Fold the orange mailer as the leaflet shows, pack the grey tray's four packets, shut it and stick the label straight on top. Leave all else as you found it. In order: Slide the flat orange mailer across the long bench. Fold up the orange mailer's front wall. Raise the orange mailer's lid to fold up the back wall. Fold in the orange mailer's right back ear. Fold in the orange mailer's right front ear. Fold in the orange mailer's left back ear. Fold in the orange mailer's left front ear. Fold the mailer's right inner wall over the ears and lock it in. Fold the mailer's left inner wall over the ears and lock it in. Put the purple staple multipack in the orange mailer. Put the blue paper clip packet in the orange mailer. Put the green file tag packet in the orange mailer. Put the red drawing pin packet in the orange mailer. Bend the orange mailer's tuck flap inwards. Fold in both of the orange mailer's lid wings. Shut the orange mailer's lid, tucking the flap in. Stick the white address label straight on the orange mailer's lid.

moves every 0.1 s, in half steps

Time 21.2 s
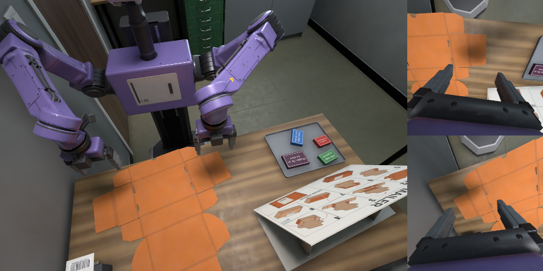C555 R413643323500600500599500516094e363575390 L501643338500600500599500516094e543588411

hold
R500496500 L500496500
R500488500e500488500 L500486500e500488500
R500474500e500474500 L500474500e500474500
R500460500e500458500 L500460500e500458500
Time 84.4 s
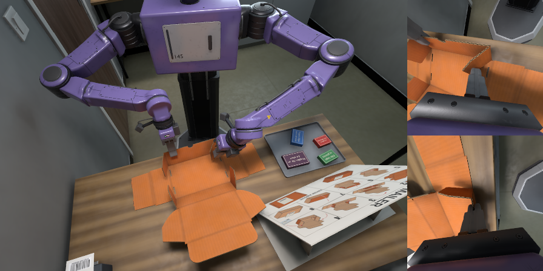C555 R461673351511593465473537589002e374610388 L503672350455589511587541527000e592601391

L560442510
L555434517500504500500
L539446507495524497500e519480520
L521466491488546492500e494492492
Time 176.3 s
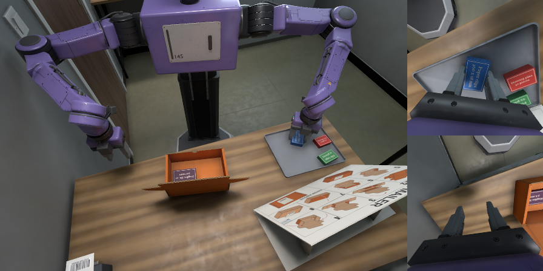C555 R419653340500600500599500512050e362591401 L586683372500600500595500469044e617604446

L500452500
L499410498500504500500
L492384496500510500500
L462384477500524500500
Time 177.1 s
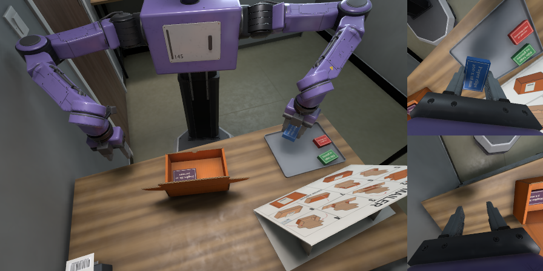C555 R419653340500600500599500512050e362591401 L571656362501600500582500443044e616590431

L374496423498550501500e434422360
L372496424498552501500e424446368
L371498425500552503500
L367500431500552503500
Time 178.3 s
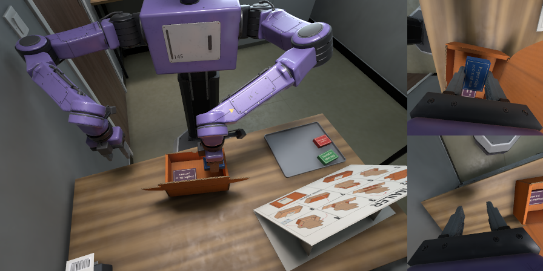C555 R419653340500600500599500512050e362591401 L499662335501600501511501401044e566581378

L466626497e458568478
L493606498e483558488
L502570499
L503536500
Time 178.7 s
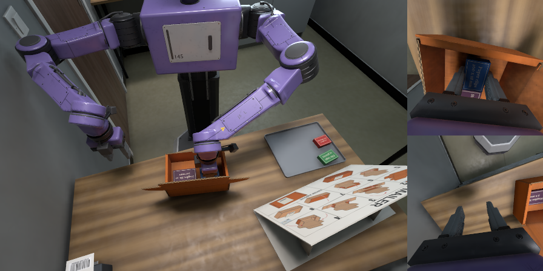C555 R419653340500600500599500512050e362591401 L495681334500600501510501401044e560591375

L498518501
hold
hold
L502500499
hold
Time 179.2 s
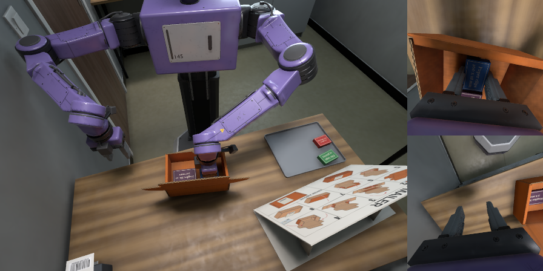C555 R419653340500600500599500512050e362591401 L495683334500600500510500401044e560593375

hold
L500498500500502500513
L500488500
L500444500
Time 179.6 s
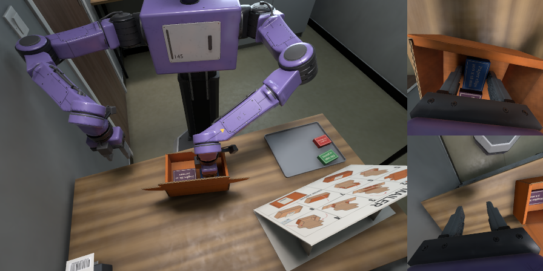C555 R419653340500600500599500512050e362591401 L495683334500600500510500400057e560592375

L504398502e520442512
L521370503e537432519
L544374505500496500500e551434528
L576408507500478500500e572446537
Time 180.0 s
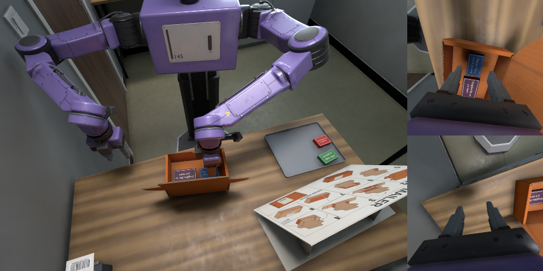C555 R419653340500600500599500512050e362591401 L498662335500600500510500401057e566581378

L603446508502460499500e583460543
L621480511502444499500e585474546
L624494512502438499500e587484552
L625500513502434499500
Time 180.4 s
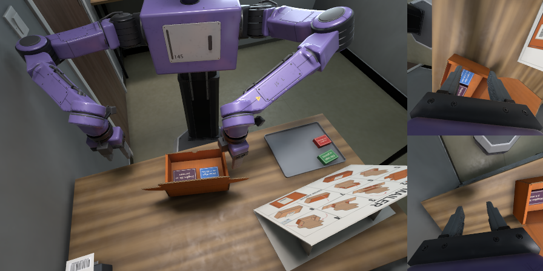C555 R419653340500600500599500512050e362591401 L517655336500600499539500408057e581575386

L625502513502434499500
L626504515502434499500
L625506516502434499500e572504565
L626508517502432499500e569510568
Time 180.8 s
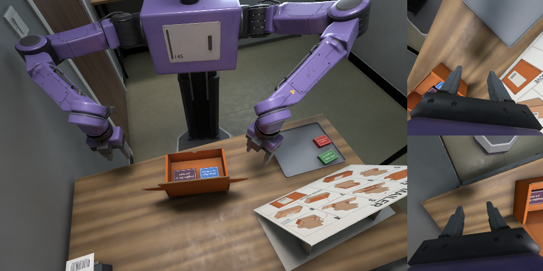C555 R419653340500600500599500512050e362591401 L540655339500600499572500431057e594574398

L626510517502432499500e565516569
L626508517500434500500e557516569
L623508517502434499500e552520569
L623508517502434499500e547522570
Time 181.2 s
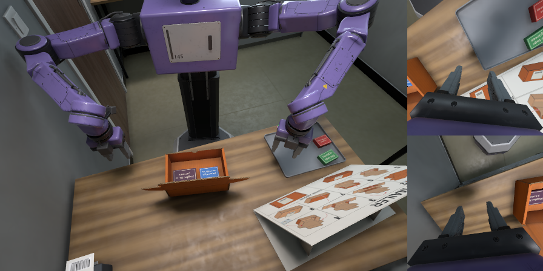C555 R419653340500600500599500512050e362591401 L560657342500600499592500462057e605577411

L623510517502434499500e542528566
L626510517502436499500
L626510517502436499500
L623516517502434499500
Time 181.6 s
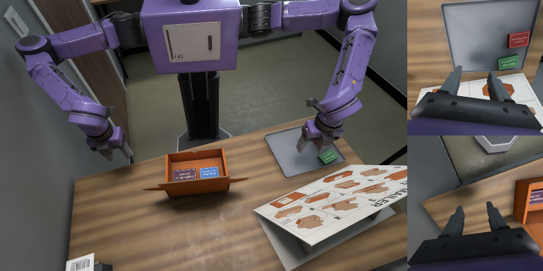C555 R419653340500600500599500512050e362591401 L585658346500600500600500507057e612583422

L619528515500436500500
L608554514500446500500
L594574510502460499500
L560560507500478497500
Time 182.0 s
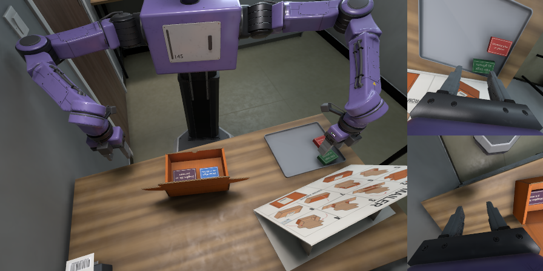C555 R419653340500600500599500512050e362591401 L605667349499600500591501541057e615588428

L528532503500490497500
hold
hold
hold
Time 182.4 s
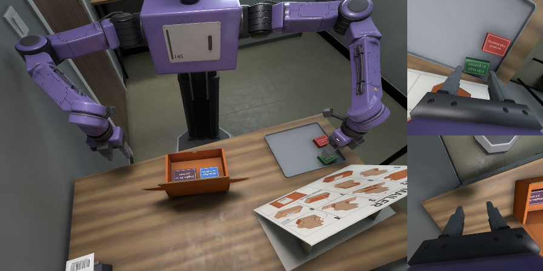C555 R419653340500600500599500512050e362591401 L608671349500600500589500545057e615589428

hold
hold
L503526503500502500520
L504550505500504500500e498510488
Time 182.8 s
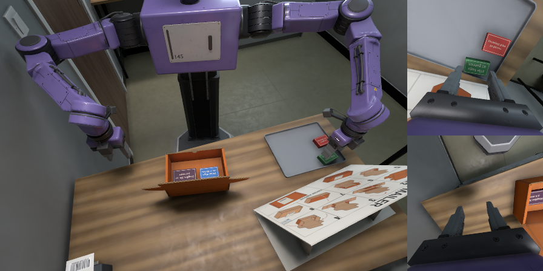C555 R419653340500600500599500512050e362591401 L608672349500600500590500544069e615589428

L505562506e498514488
L503552500
L503534500
L500520500
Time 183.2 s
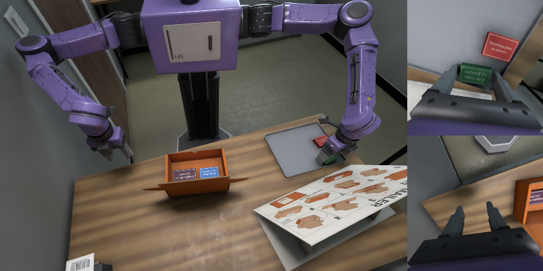C555 R419653340500600500599500512050e362591401 L609681349500600500590500543077e614590425

hold
hold
hold
L500500500500500500497
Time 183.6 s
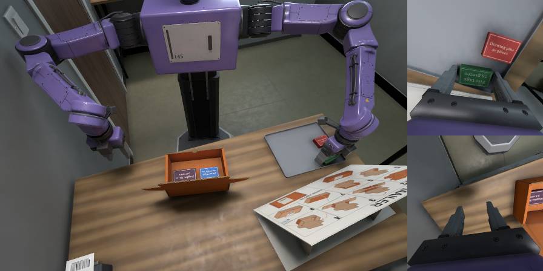C555 R419653340500600500599500512050e362591401 L609682350500600500590500543077e614590425

hold
L500500500500500500497
hold
L500500500500500500497
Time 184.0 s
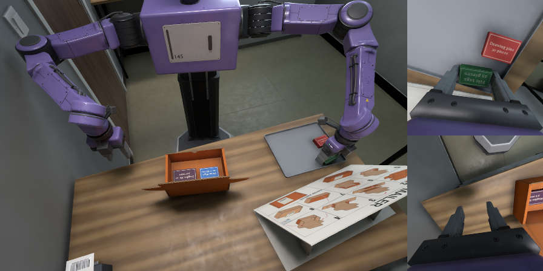C555 R419653340500600500599500512050e362591401 L609683350500600500590500543071e614590425

hold
L500500500500500500497
hold
L500500500500500500497
hold
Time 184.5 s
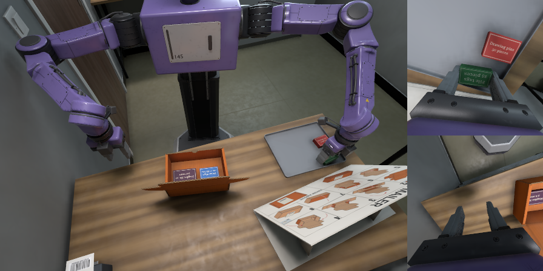C555 R419653340500600500599500512050e362591401 L609683349500600500590500543064e614590425

hold
hold
L500478500
L498452501500500500497
L494408499500502500500
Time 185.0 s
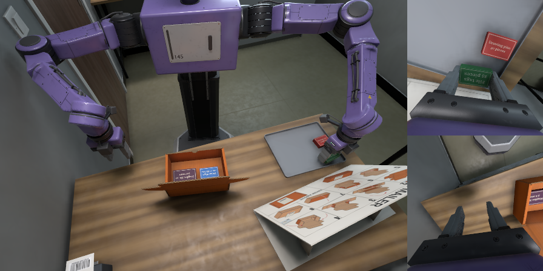C555 R419653340500600500599500512050e362591401 L609677349500600500590500543064e615590426

L486380499500508500500
L450380492500528500500
L410406489500550500500
L375446484500564500500e485466463
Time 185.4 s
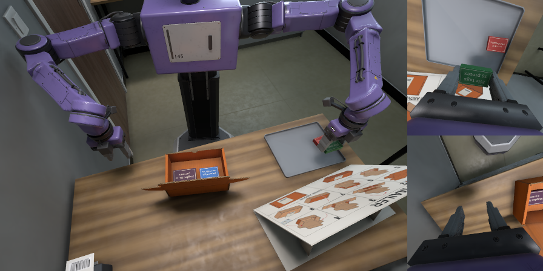C555 R419653340500600500599500512050e362591401 L598658348500600499597500524063e615587429

L358474480500568500500e476464442
L351492480503570500500
L348496480501570502500
L348498480500570500500
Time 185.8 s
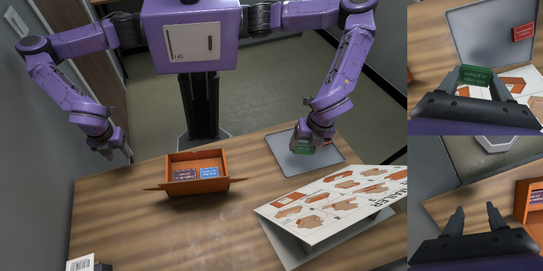C555 R419653340500600500599500512050e362591401 L572656344500600500598500481063e610579418

L347498481498570501500e444470417
L347498481498570501500e438480416
L348498480500570503500e431486417
L348498480500568503500e421490417
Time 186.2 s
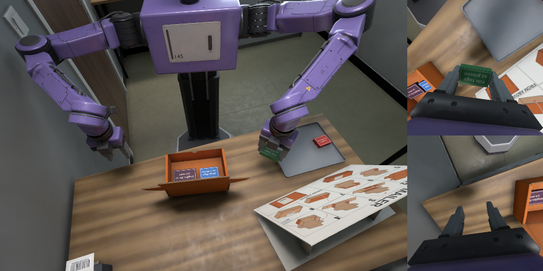C555 R419653340500600500599500512050e362591401 L545655340501600500581500441063e598574402

L348500483500570503500e415496420
L347500484498570501500e409500425
L348502486498570501500e402506428
L348502486498570501500e398516434
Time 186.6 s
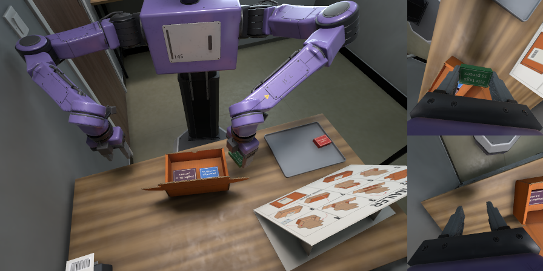C555 R419653340500600500599500512050e362591401 L518656337501600500548500412063e582574388

L348502486500568503500e393524440
L346502487500562503500e386530447
L346506487500550503500e378530456
L349522487498532501500e370534465
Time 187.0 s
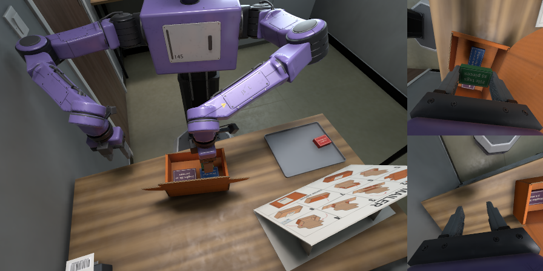C555 R419653340500600500599500512050e362591401 L490656334500600501513501401063e562578378

L360544488e373544475
L400586492e401560484
L444614495e436574488
L479606497
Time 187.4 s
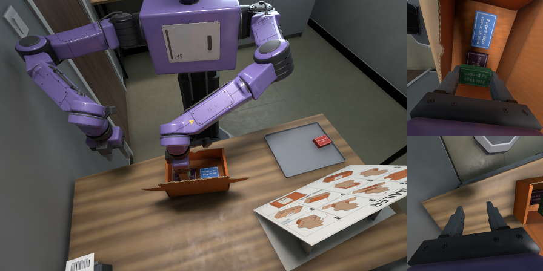C555 R418653340500600500599500512050e362591401 L474669333501600501510501400063e542588374

L495570497
L500536497
L500516500
L500508500
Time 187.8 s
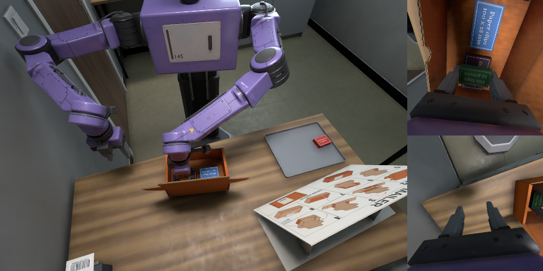C555 R419653340500600500599500512050e362591401 L473679333500600500510500400063e540594373

hold
hold
hold
hold
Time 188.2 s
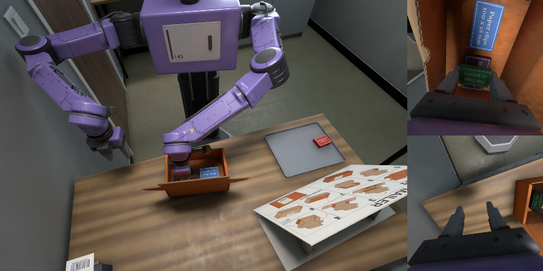C555 R419653340500600500599500512050e362591401 L473679332500600500510500400063e540594373

L498496501500500500513
L500486500
L501442502
L508398501e525444505
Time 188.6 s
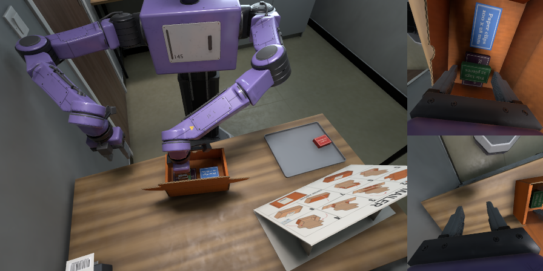C555 R419653340500600500599500512050e362591401 L473673332500600500510500400076e541592373

L537378503e552430509
L573390507e578434513
L611428509502498499500e608448520
L637464511502496499500e621464527
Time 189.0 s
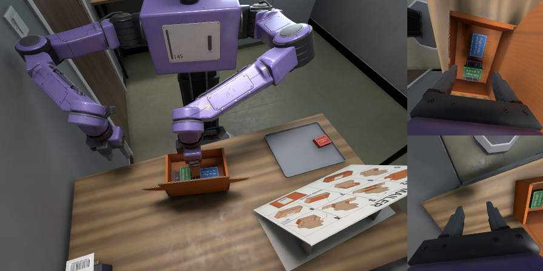C555 R419653340500600500599500512050e362591401 L487655334500600499510499401076e554580376

L649492514502494499500e632482536
L652500514502492499500e628492545
L652502514503490500500e620500551
L653500516502490499500e616502562
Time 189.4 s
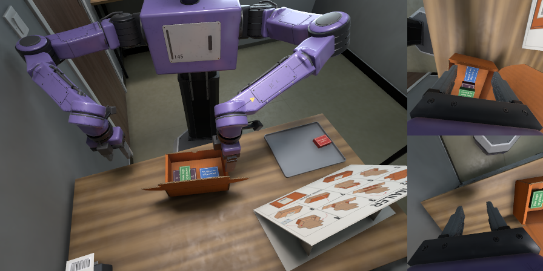C555 R419653340500600500599500512050e362591401 L511655336499600499515500401076e577577383

L653502521502490499500e613508570
L652504527502490499500e606512578
L650506537502490499500e601518588
L648508544502490499500e593522597
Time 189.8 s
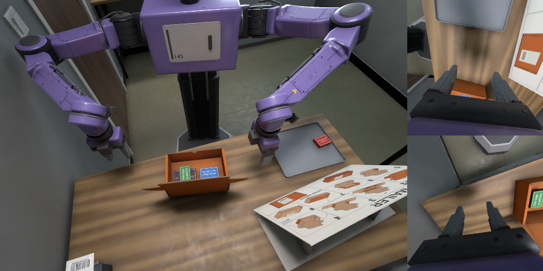C555 R419653340500600500599500512050e362591401 L541655342499600500521500402076e597579398

L644508552502490499500e588532606
L644510555502490499500
L642510556502492499500
L642510556502492499500
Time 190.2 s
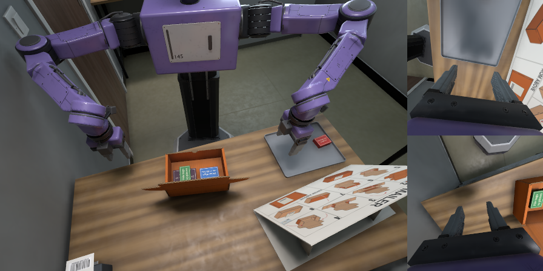C555 R419653340500600500599500512050e362591401 L567657351499600500527500404076e611586418

L642510556502490499500
L642510556500490497500
L641516554500490497500
L640528553502490499500
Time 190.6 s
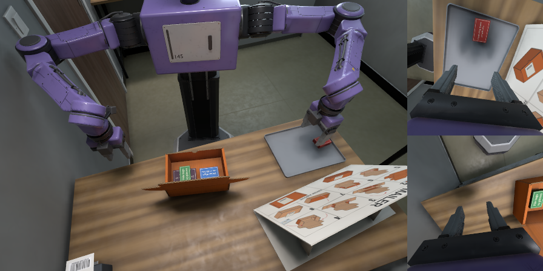C555 R419653340500600500599500512050e362591401 L592659361499600499533499406076e617597440

L628556542502492499500
L610578529502494499500
L571566517
L535536508
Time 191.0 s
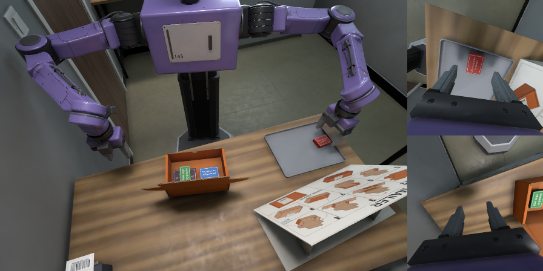C555 R419653340500600500599500512050e362591401 L609670366499600500536500407076e617604449

hold
hold
hold
L500528503502500499477
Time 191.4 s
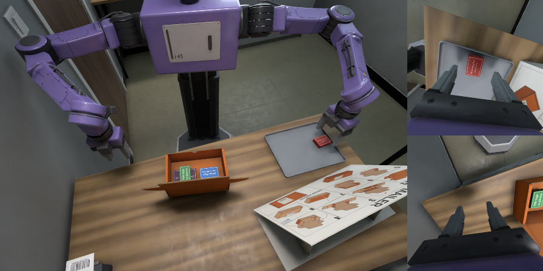C555 R419653340500600500599500512050e362591401 L610670367500600500536500407074e617604450

L498554504
L497562503500502500500
L498550501
L498532501
